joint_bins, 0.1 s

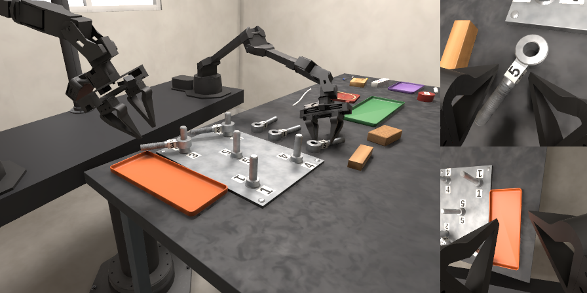R joints 26 -2 108 0 46 -162, 450 -281 172, 42 21 -88, 16 -98 -15, 44. L joints 14 58 45 37 56 78, 673 208 14, 26 -59 -77, -93 6 -36, 45. Camera 878 -654 394, -50 75 -43, 83 55 -1

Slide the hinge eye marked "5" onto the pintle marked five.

128 128 128 128 128 128 169 128 128 128 129 128 128 172
